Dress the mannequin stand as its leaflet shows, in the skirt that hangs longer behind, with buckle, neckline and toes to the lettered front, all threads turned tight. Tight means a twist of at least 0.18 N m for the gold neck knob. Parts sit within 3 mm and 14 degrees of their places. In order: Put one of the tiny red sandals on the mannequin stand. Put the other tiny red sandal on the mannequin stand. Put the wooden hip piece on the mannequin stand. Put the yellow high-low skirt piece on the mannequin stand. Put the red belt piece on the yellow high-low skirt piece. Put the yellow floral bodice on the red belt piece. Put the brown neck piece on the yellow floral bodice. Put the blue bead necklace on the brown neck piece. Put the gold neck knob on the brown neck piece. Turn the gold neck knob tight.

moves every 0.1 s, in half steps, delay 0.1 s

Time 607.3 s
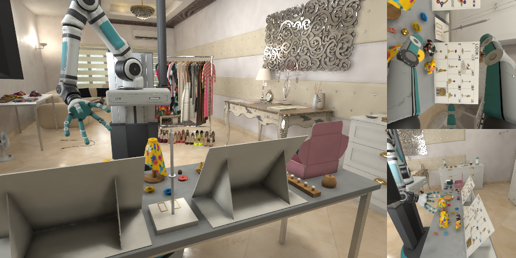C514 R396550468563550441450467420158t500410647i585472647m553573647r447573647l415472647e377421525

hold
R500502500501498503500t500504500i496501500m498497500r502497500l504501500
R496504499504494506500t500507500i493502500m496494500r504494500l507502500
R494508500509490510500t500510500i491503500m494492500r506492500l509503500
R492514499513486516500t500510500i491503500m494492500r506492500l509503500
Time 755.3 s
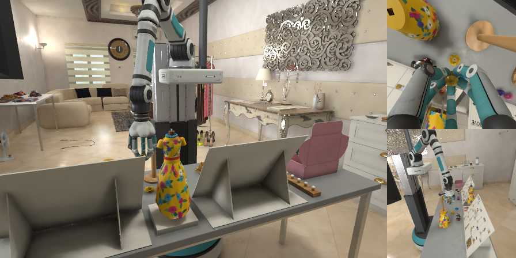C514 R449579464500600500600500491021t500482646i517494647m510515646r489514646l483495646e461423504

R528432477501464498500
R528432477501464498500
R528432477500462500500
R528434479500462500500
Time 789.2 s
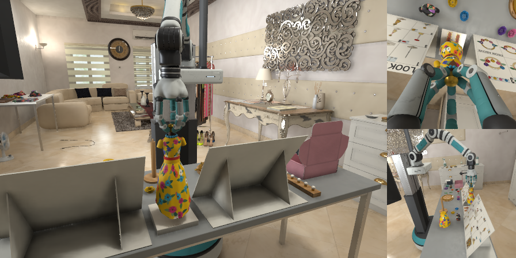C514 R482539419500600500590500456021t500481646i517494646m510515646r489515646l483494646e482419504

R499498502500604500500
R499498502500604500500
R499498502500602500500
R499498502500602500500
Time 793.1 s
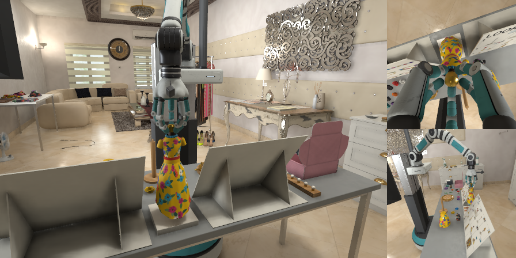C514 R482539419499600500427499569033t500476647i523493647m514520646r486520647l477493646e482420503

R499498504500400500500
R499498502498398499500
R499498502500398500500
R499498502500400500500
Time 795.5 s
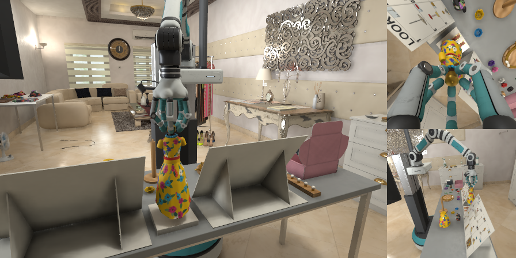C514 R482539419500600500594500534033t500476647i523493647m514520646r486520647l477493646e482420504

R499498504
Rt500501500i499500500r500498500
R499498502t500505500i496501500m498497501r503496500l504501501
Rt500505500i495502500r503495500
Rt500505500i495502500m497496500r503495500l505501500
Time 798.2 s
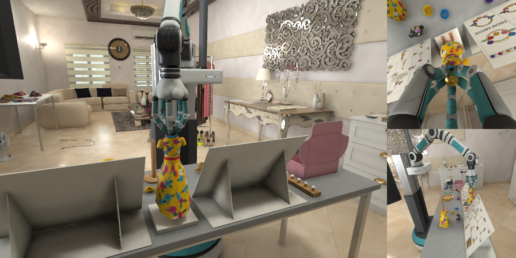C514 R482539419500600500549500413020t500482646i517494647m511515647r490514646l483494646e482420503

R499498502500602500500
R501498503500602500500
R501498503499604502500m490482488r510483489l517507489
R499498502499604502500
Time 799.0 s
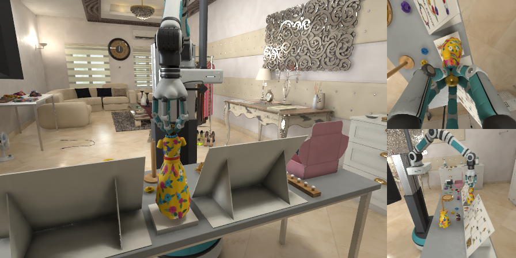C514 R482539419500600500419500441021t500482646i516492646m513514646r492516646l483497646e482419504

Ri482511489m486486489r506480489l518501490
hold
R499498502500516500500i483512489r505479489l519500490
R499498502500556500500
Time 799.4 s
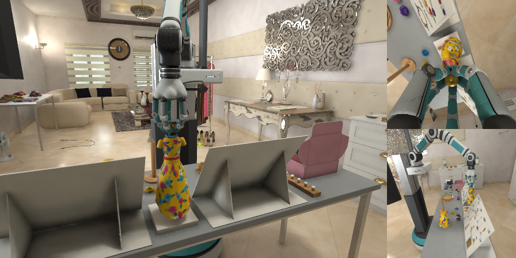C514 R482539419500600500417500445020t500482646i516492646m512514646r492516646l483497646e482420504

R499498502500590500500i483513488m486486489r505479488l520499489
R499498502500602500500
R499498502500588500500
R499498502500548500500
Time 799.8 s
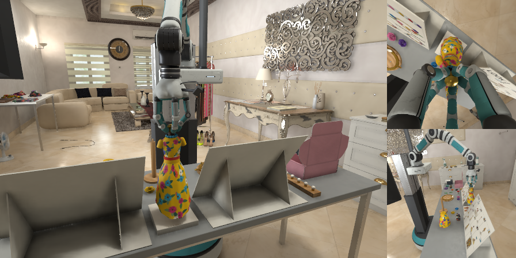C514 R482539419500600500400500505020t500482646i516492646m512513646r491516647l483496646e482420503

Ri484514488m486487489r504478488l520499489
hold
Ri484515488l521498489
R499498502498510499500
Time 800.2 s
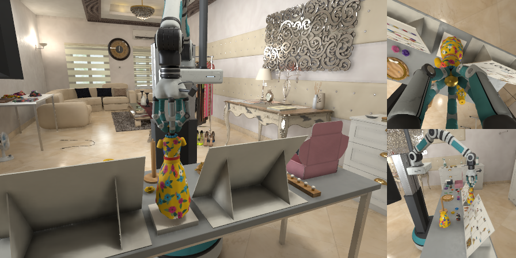C514 R482539419500600500402500517020t500482646i516493646m512514646r491515647l482496646e482420503

R499498502500532500500
R499498502500540500500
R499498502500526500500t501515492i485515488m485488489r503477487l521497488
hold
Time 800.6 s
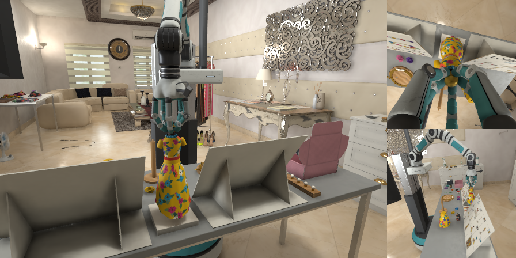C514 R482539419500600500407500536020t500482646i516493646m511514646r491515647l482496646e482420503

hold
Rt501512493i487513490m488489491r504480489l519498490
Rt500505498i494505497m495495497r502492497l508499497
Rt500499500i500500501m501500500r500500501l500500501
Ri501500500m500501500r499500500l499500500
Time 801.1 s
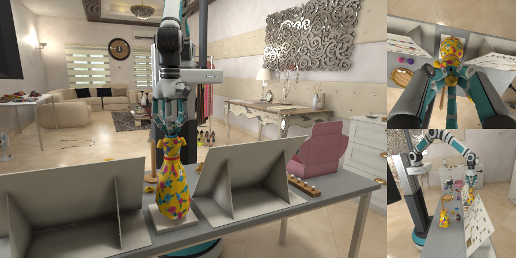C514 R482539419500600500407500538021t500481647i516493646m511514646r490515647l482495646e482420503

Rr499500499
Rt500500499i501501499m500501499r499500499l500499499
Rt500498499i502500499m501502499r498501499l499499499
Rt500494500i507499500m503505500r495505500l495497500
Rt500491500i510498500m505508501r492508500l491496500
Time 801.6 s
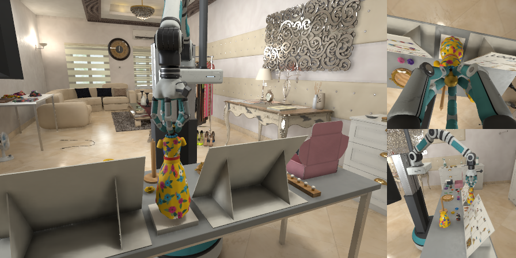C514 R482539419500600500408500538026t500478646i518492646m513516646r489518646l480495646e482420503

Rt500489500i512498500m506509500r492509500l489496500
Rt500493500m504507500r495506500
Rr498503500l496498500
hold
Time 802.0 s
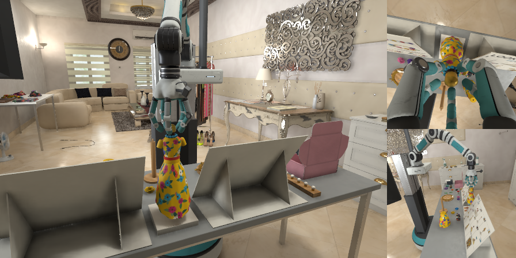C514 R482539419500600500408500538049t500467646i530490646m518525646r481527646l469491646e482420503

R499480502
R500458504497500501500
R501440509489500500500
R501430515478500500500
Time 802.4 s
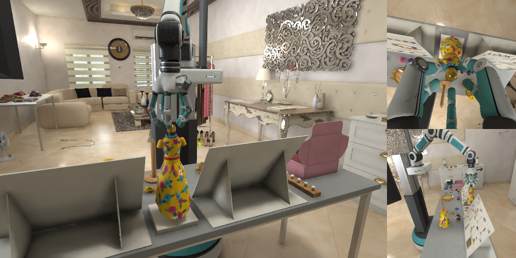C514 R482534419500600498408501538050t500467646i531490646m519527646r481527646l469490646e482417505

R498436521470500501500
R499448523466500500500
R499456523464500499500
R499458523463500501500
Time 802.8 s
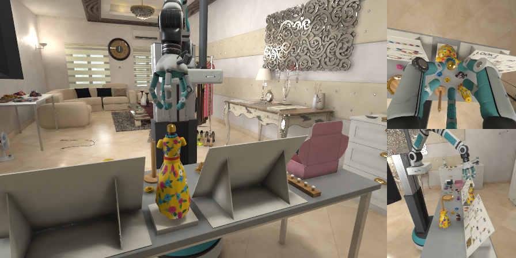C514 R482521422500597475408509537050t500467646i531490646m519527646r481527646l469490646e482402518

R500460522468500500500
R499466519472500500500
R499476514478500500500
R499486508487500499500
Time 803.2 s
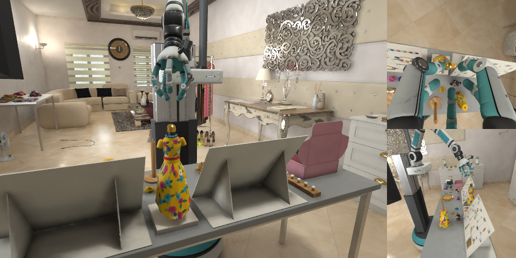C514 R482513426500588453408518534050t500467646i531490646m519527646r481527646l469490646e482392531

R499492504
hold
hold
hold
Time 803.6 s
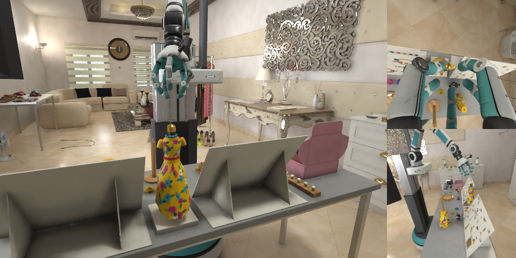C514 R482512426500587450408519533050t500467646i531490646m519527646r481527646l469490646e482390534

hold
hold
hold
hold
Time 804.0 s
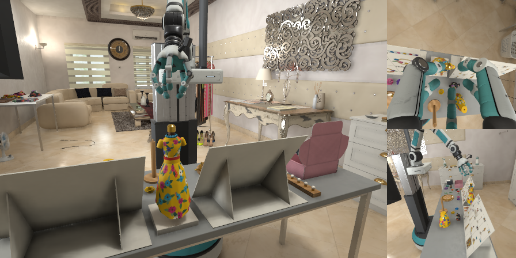C514 R482512426500587450408519533050t500467646i531490646m519527646r481527646l469490646e482390534

hold
hold
hold
hold
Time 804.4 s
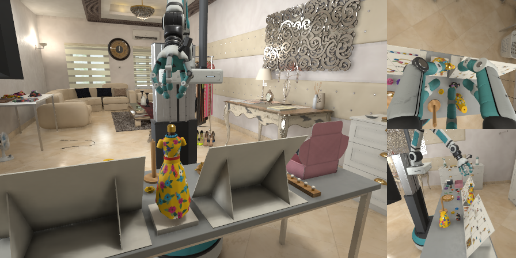C514 R482512426500587450408519533050t500467646i531490646m519527646r481527646l469490646e482390534

done
